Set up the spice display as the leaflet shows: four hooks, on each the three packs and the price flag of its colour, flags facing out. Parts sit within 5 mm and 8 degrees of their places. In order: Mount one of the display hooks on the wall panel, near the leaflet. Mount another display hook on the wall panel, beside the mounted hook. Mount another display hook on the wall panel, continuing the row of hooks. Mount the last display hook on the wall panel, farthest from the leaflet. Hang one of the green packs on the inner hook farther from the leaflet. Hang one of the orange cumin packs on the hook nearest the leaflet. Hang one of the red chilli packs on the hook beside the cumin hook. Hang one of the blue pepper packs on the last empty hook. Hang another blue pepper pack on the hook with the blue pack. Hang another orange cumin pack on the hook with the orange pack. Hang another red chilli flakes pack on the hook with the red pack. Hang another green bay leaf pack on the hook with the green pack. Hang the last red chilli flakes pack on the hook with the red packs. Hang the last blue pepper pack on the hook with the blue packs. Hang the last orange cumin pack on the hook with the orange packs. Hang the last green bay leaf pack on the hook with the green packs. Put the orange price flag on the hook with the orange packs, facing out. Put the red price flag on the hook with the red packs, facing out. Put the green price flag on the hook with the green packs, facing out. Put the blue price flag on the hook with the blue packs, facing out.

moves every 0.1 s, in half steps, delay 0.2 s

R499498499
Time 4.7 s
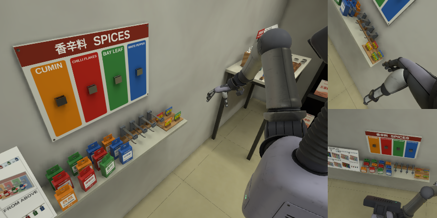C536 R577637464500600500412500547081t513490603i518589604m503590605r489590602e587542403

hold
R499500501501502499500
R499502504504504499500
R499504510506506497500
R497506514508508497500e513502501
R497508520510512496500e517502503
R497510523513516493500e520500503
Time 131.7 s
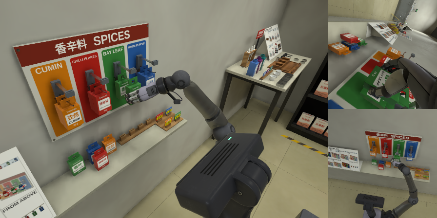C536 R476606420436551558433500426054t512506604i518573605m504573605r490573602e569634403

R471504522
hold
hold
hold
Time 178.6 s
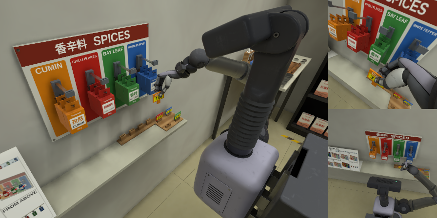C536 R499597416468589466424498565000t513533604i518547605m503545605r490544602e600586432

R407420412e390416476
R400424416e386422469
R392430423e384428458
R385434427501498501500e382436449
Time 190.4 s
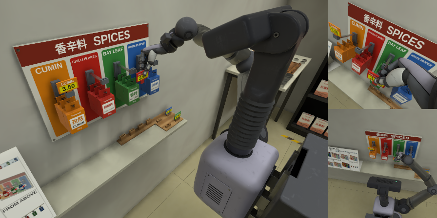C536 R483572411469589466423497564000t512532606i518544606m504546605r489545602e584568428

R379444443501498501500e377458445
R395466461
R414486479
R444498492
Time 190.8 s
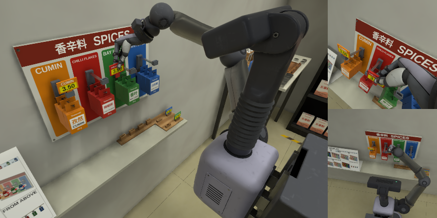C536 R464563401469589466422497562000t512532606i518544606m504546605r489545602e565558421

hold
hold
hold
hold
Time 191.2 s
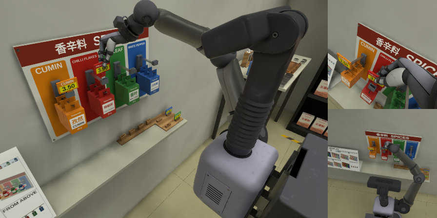C536 R455562400469589466422496562000t512532606i518544606m504546605r489545602e554557416

hold
R501504499492506497500
R503506500485510492500
R501508501485510492500
R500510500
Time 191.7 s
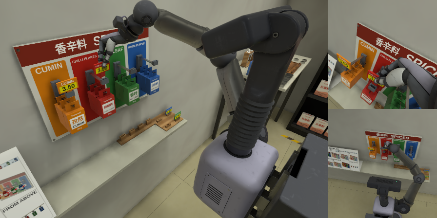C536 R455562400469588465423498563000t512532606i518544606m504546605r489545602e554557416

R499512499496504496500
R500516497
R499522499497500497500
R499524499497500497500
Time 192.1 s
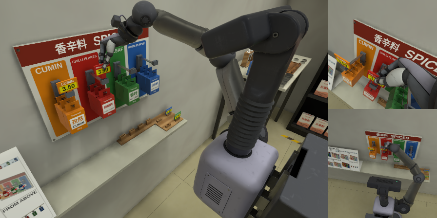C536 R455564400470587461425504566000t512532606i518544606m504546605r489545602e554557416

R499518499
R499510499
Rt500510497i499498499r501500500
hold
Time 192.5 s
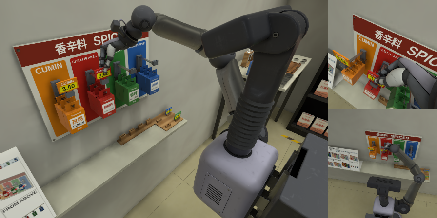C536 R455567400471587460425506566000t512532606i518544606m504546605r489545602e554558417

hold
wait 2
R500502497
hold
hold
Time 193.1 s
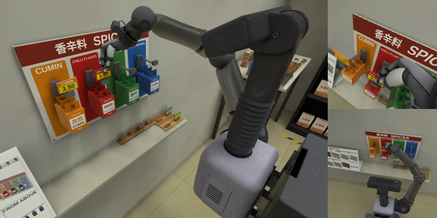C536 R455568400471587460425506566000t512532606i517545606m504546605r490546602e554558417

hold
R499500499t500505499i500499500
R499498499t499500500i500501500
Rt500499500i500502500m500502500r500502500
R500494500t500497500i500503501m500503500r500503500
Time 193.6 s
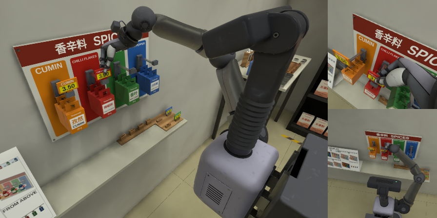C536 R455568400471587460425506566001t512532606i517545606m504546605r490546602e554558417

R508478509t500497499i500507501m500505500r500505500
R518462516t500493499i500510500m500508500r500508500
R537464525t500488499i500511499m500513500r500513500e524502511
R558478533t500491499i500512499m500509500r500509500e546508526
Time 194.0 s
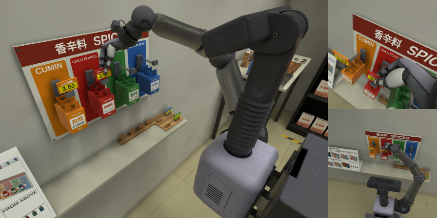C536 R455567401472587460425506566006t512529606i517547607m504549605r490548602e554558417

R585504541i500507499m500504500e578520542
R610524548e604532550
R626536550t501500500i501500499e621544551
R633542551e629554547
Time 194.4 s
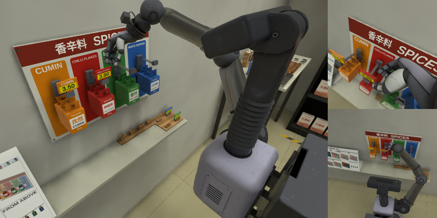C536 R463563406471587460425506566028t512519605i517559606m504560605r490560602e560558420

R633548554503500500500e627564540
R630554557
R622562561
R615570565
